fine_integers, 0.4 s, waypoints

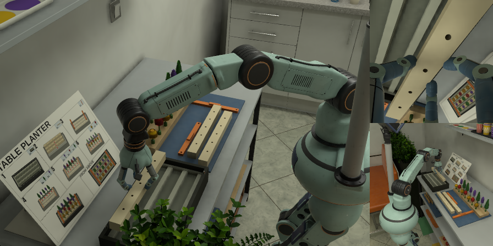R 517 439 126, 5 -4 -100, 100 1 4, 41, tips 0 -32 147, 23 13 146, -23 14 146. Base. Camera 80 1215 981, 28 -76 -59, -94 -34 0
51691,43900,12570,21739,21882,100,4059,0,-3198,14693,2269,1338,14566,-2278,1366,14598,0,0,0

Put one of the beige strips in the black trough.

51658,43228,10855,21681,21739,-250,2572,0,-2160,14360,2124,757,14420,-2165,789,14486,3,0,-1
